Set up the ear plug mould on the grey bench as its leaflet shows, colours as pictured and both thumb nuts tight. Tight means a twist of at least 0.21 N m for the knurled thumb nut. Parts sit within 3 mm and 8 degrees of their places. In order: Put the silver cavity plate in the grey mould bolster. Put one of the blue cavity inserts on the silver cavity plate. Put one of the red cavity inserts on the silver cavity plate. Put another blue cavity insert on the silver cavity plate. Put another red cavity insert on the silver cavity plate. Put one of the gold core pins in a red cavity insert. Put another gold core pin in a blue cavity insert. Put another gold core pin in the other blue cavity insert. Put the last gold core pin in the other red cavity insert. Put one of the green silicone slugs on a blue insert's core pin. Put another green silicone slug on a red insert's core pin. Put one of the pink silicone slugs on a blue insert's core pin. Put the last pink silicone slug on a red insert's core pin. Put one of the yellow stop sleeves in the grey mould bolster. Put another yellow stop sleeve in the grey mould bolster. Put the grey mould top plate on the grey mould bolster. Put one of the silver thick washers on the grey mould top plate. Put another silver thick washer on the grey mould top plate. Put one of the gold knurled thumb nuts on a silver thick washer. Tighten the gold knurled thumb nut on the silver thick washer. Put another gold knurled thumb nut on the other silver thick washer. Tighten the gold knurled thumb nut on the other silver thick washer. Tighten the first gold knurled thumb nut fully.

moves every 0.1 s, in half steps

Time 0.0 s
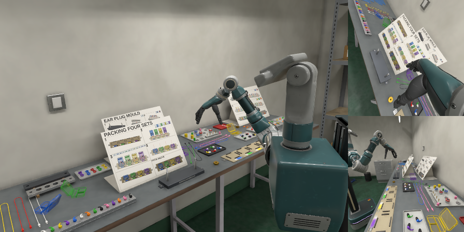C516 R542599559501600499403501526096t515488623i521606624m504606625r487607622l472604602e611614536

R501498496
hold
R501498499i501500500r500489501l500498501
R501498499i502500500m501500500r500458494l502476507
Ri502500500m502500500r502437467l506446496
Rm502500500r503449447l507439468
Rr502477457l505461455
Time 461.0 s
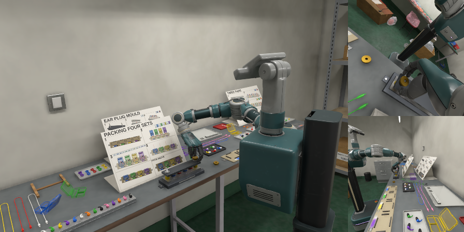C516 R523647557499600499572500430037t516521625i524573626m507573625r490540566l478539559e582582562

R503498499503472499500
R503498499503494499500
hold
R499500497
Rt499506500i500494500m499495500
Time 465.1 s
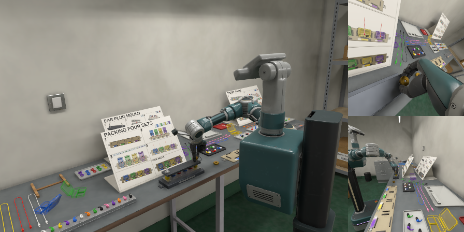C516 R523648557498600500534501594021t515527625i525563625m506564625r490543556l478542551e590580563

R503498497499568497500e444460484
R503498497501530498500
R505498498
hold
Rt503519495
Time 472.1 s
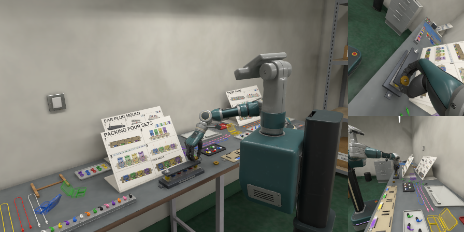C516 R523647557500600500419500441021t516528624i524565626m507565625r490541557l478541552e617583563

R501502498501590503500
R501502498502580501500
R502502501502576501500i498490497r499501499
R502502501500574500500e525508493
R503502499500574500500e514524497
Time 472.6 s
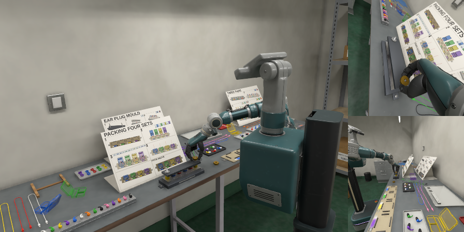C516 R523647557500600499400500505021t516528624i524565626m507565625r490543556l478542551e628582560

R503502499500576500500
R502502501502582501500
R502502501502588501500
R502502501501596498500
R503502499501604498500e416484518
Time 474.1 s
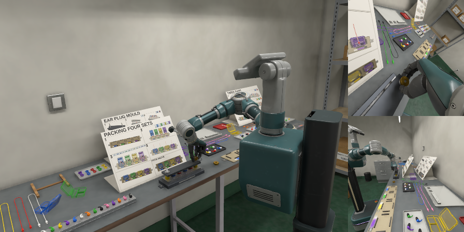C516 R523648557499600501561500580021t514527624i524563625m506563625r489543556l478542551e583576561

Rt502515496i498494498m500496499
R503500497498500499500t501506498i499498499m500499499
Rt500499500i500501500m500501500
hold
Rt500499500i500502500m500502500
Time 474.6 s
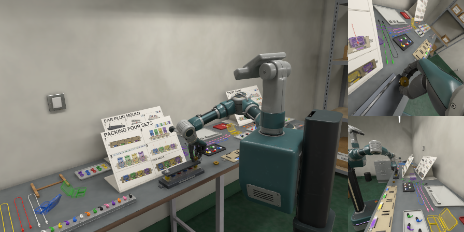C516 R523648557499600500561500579025t514524625i524564625m506564625r489543556l478542551e583576561

Rt500499500i500503500m500503500
Rt500497500i500505500m500505500r500500501
Rt500495500i500507500m500507501r501498503l500500503
Ri500506500r500498506l500499504
Rt501499500r500499504l501498506
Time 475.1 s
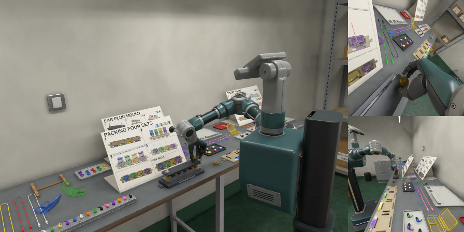C516 R523648557500600500561500580037t514519624i524572625m506572625r490541560l478541554e583576561

Rl501499503
Rm501501500r500500502l500500502
R501498498500496500500t500501500l500500502
R501498498500464500500r500500502
R501500498500424500500r500500502
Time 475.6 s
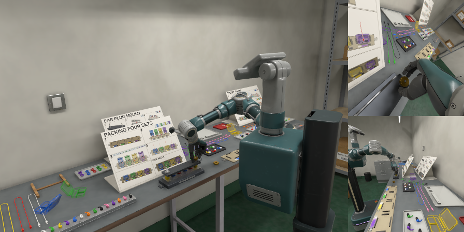C516 R523648557500600499547501588037t515521624i524573625m507573626r490541563l478540558e585576561

R503500499503398499500r500500502e577492509
R501498498503390499500r500500502l501499501
R499498497502390501500
R499500497500390500500e614516499
R501500498500390500500
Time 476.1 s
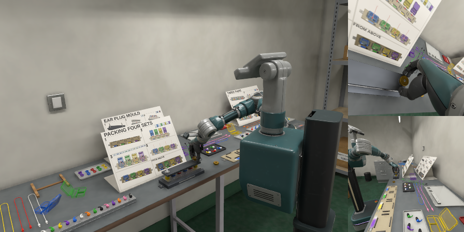C516 R523648557501600500456501590037t515521624i524573625m507573626r490541565l479539559e607576563

R500498496500390500500
R499498497502396501500e594522484
R499498497501406503500
R498500499499414502500
R501500498499420502500
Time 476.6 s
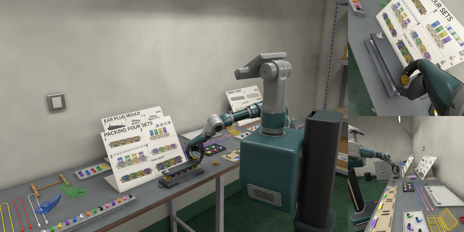C516 R523648557501600500404501526037t515521624i524573625m507573626r490541565l479539559e626581560

R500498500499424502500
R499498497500426500500
R498498499500426500500
R499498497500424500500
R499498497499418502500
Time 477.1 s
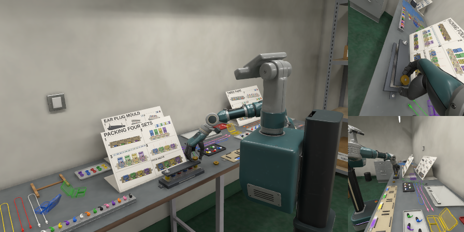C516 R523648557500600500407500462037t515521624i524573625m507573626r490541565l479539559e625582561

R500498496500408500500
R500498496500398500500e423504517
R500498496500392500500
R500498496502390501500
R500498496503388499500e400500504
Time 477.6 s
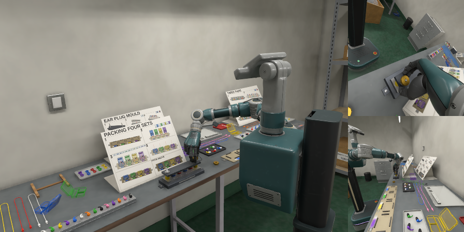C516 R523648557499600500472500404037t515521624i524573625m507573626r490541565l479539559e607584564

R502498496501388498500
R501498498501388498500e398494493
R501500498503390497500
R501498498503390497500e419490485
R503500497503402497500
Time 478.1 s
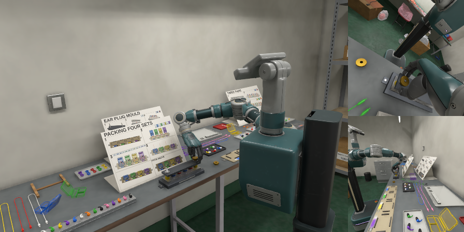C516 R523648557499600499563500422037t515521624i524573625m507573626r490541565l479539559e584583562

R503498499503440499500
R503498499503476499500
hold
hold
Rt500502500i500499500m500498500
Rt500505500i500495500m500494500
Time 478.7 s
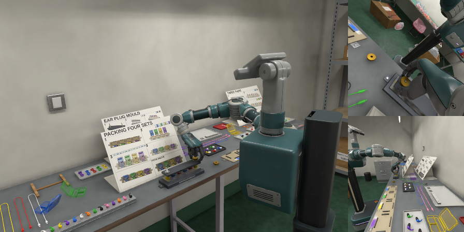C516 R523648557500600500576500435036t515521624i524573625m507573626r490541565l479539559e580582561

Rt500505500
Rt500505500i500495500m500494500
Rt500505500i500495500m500494500
Rt500499500i500495500m500494500
Ri500495500m500499500
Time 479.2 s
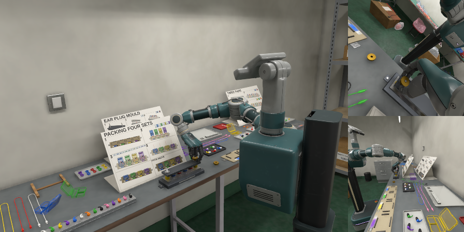C516 R523648557500600500576500435024t515525625i524565626m507565626r490541565l479539559e580582561

Ri500494500
Rt500508498i499498499m499496498
Rt501513497i499496498m499492497r500500498l500500498
R499500497500502500500t501515497i498495498m499491497r500500497
R499500497500532500500i499494498l501500497
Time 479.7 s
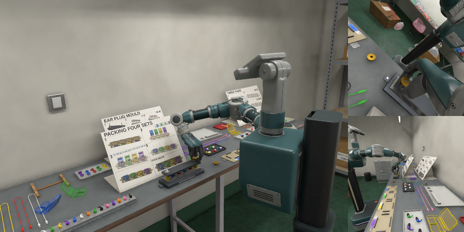C516 R523648557500600500574500433022t515526624i524564625m506564626r490540563l479539558e580582561

R499500497500572500500r500500497e534502508
R501500498499600502500t501512497i499493498r500500497l501501497
R501500498499610502500t501513497
R500500500499612502500t501515496i498491497m500491496r500500497l500500498e589508511
R500500500500612500500t502517495m500490496l500500498
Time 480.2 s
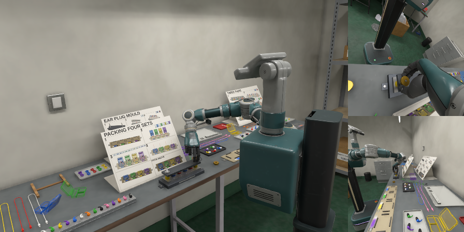C516 R523648557500600500496500400021t514527624i524564625m506564626r490540559l479540554e595584564

R500500500500610500500i498490497r500501497l500500498e598498499
R500500500499610502500l500501498
R500500500501610503500
R502500501501608503500e590498485
R502500501501600503500r500501499l500501499
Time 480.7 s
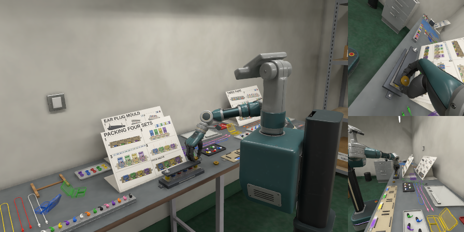C516 R523648557501600500416500445021t515528624i524564625m506564626r490541557l479541552e619583562

R502500501501588503500
R502502501500580500500
R502502501500576500500
R503502499502576501500t500515496r499501499e522512494
R503502499502574501500
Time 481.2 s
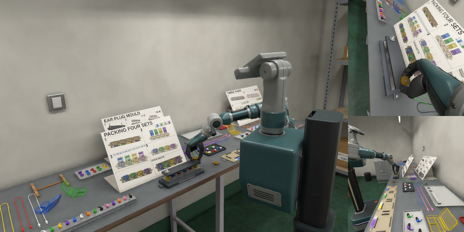C516 R523648557500600499401500511021t515528624i524564625m506564626r490542556l478541551e628583560

R504502502502578501500
R504500502503584499500
R504500502503592499500
R504502502501600498500
R504500502500608500500
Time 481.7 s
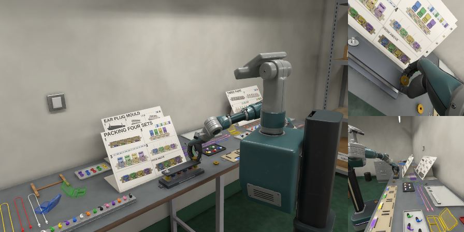C516 R523648557499600499437501577021t516527624i524564625m506563625r490543556l478542551e620583562

R504500500501612498500
R504500500503612499500e385490509
R504500500501610498500t498517495
R505500498501610498500e393496495
R503500497499612497500i499492498m500493497e399474486
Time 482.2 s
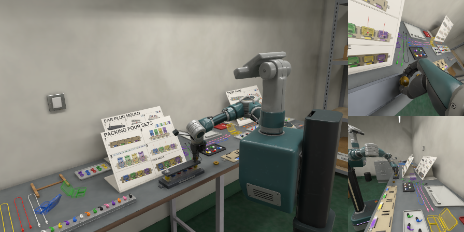C516 R523648557498600499528501596021t515526624i524563625m506562625r490543556l478542551e594582564

R503500497499598497500e414466482
R503498497501560498500
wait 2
Rt502517496i499494498
Rt501508499i499497499m500497499
Rt500499500i500501500m500501500
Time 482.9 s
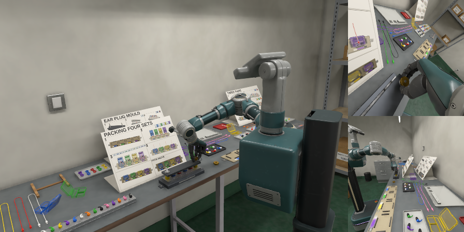C516 R523648557499600500560501580021t513526624i524562625m506562625r490543556l478542551e583577561

hold
Rt499499500i500502500m500502500
Rt500499500i500503500m500503500
Rt500497499i500504500m500504500
Rt501494499i500508500m500508500r500499504l500500503
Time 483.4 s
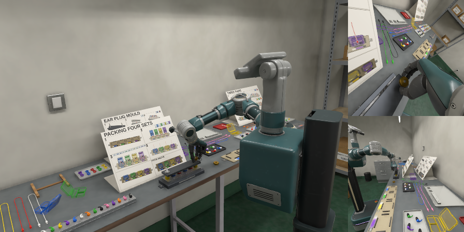C516 R523648557499600500560500580028t513522624i524566625m506566625r490543556l478542551e584577561

Rt502496500m500507500l500499503
Rt502499500r500498507l501498506
Rt501502500r500500504l501499503
Rr500500504l500500503
Rr500500502l500500502
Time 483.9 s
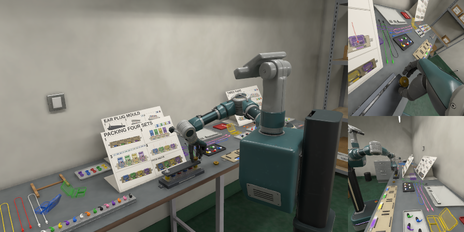C516 R523648557499600500560500580037t515520624i524572625m506573625r490541563l478540557e583577561

R501498498500470500500r500500502
R501500498501428498500r500500502e548486506
R501500498501398498500l501500501
R502500496500390500500r500499501
R501498498500390500500e607506505
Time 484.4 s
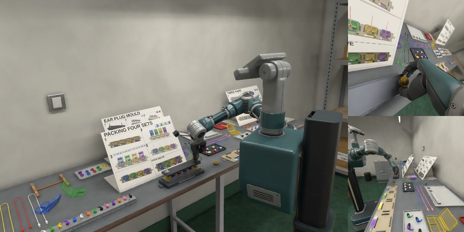C516 R523648557500600499504501600037t515520624i524572625m506573625r490541566l479540559e596576563

R501500498502390501500l500499501
R499498497502390501500
R500500496500390500500e610524487
R499498497500396500500
R499500497499406502500
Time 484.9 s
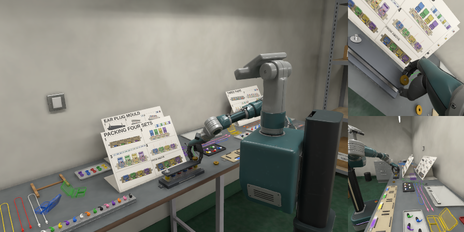C516 R523648557501600500421501561037t515520624i524572625m506573625r490540566l478539560e622580561

R500500500499414502500
R500500500499420502500e526502491
R499500497499424502500i499501500
R499500497500426500500
R499498497500424500500
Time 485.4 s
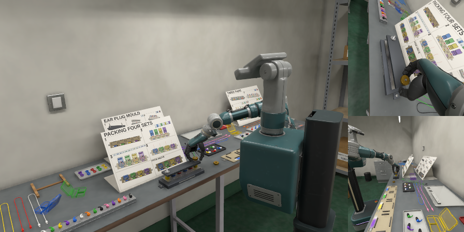C516 R523648557500600500400500496037t515520624i523573625m506572625r490540566l478539560e627581560

R499498497500424500500
R499498497499420502500
R500498496500410500500
R500498496500398500500
R500498496500392500500
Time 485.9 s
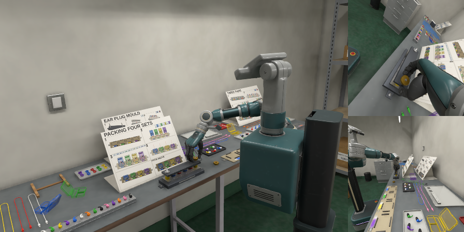C516 R523648557500600500430500429037t515520624i523573625m506573625r490540566l478539560e616584563

R499498497500390500500e404500510
R502498496502388501500
R502498496503388499500
R502500496503388499500e400496494
R501500498503390497500
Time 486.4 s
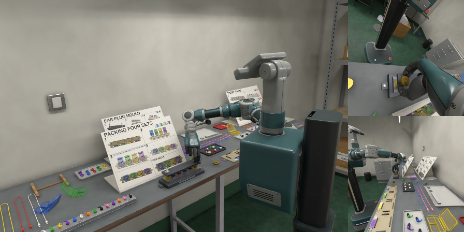C516 R523648557499600499518500402037t515520624i523573625m506573625r490540566l478539560e592584564

R501498498503390497500
R503500499503398497500e432492486
R503498499503436497500
R503498499503474499500
hold
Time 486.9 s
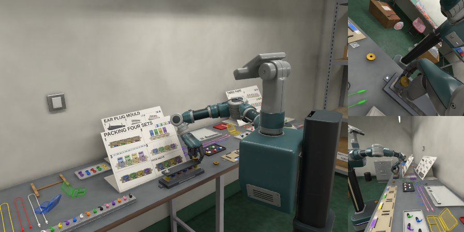C516 R523648557499600500575500434037t515520624i523573625m506573625r490540566l478539560e580582561

hold
Rm500499500
R499498497t500504500i501496500m500495500
hold
Rt500504500i500496500m500495500
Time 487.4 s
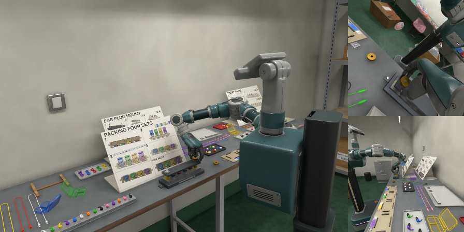C516 R523648557499600500576500435031t515523624i524570625m506569625r490540566l478539560e580582561

Rt500503500i500495500m500495500
Rt500503500m500495500
Rt500503500i500495500m500495500
Rt500498500i500495500m500500499
Ri500495500m500500499
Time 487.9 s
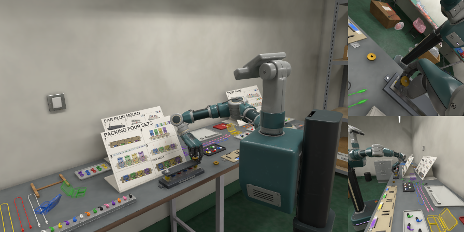C516 R523648557499600500576500434024t515525624i524564625m506565626r490540566l478539560e580582561

Rt500502500i499500500m500497499
Rt501512498i499496498m500493498r500500499l501501498
Rt502519496i499492497m500490497r500500497
Rl501500497
R501500498500528500500t501517495m499490496r500500497l501500497
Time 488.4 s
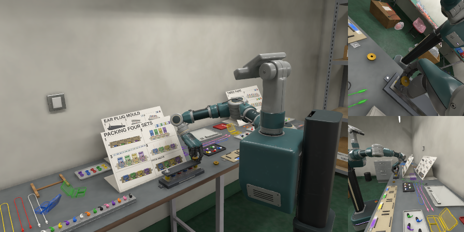C516 R523648557500600500575500434021t516527624i524563625m507564625r490540563l479539557e580582561

R501500498500570500500i498492498m499489496r500500497
R501500498500600500500r500500497l500500498e560512513
R499498497499610502500r500500497l500500498
R499498497499612502500t502519495i499491497m500488495l500500498e587500510
R498500499499612502500t502521493i498489496m500486494r500501497l500501498
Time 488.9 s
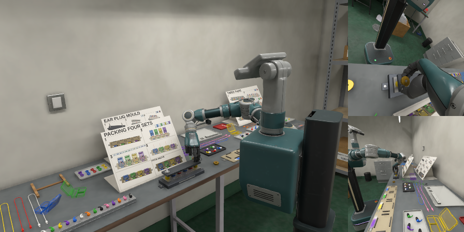C516 R523648557500600500497500400020t515528624i524563625m507564626r490540559l479540554e595584564

R498500499499612502500t503522493l500501498
R500500500499612502500r500501498e605500494
R499500502501612503500m498485494r500501499l500501499
R499500502502610501500
R499500502501602503500
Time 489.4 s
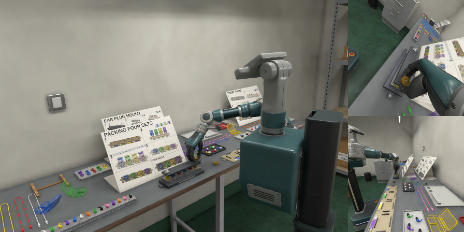C516 R523648557501600500416501445020t516528624i523563625m505564626r490541557l478541552e619584562

R501500503501590503500t501521493r500501499l500501499e555492485
R501500503501582503500
R501500503502578501500e530502491
R502500501502576501500
R503500503502574501500e512520499
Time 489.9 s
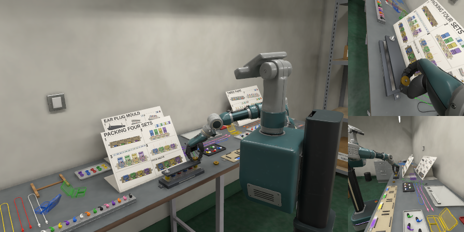C516 R523648557500600499401500512020t516528624i523563625m505564626r490542556l478542551e628583560

R503500503502578501500t499521493r499501500
R503500503502586501500
R503500503503592499500
R505498504503594499500
R505498504503594499500e426484516
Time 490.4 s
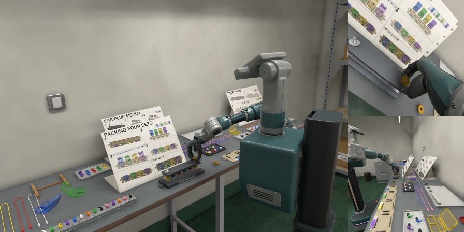C516 R522648557499600499435500576020t514528624i524562625m505564626r489543556l478542551e620584562

R505498504503582499500
R507498503503568499500
R510498502501560498500t505522493i499492497m500485493
R510498502501558498500
R508498501502558496500t507522494
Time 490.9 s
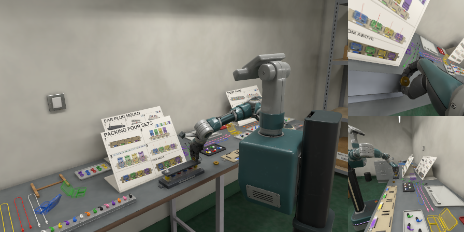C516 R523648557498600499486500599019t510527623i525561625m507563625r489543556l478542551e604582564

R507498499502558496500t509522494e441494500
R507498499501558498500
R501498498501558498500t508523493i497489497m499491496
R499498497501558498500e450494496
R496498498501556498500t509523492m500494497e451476492
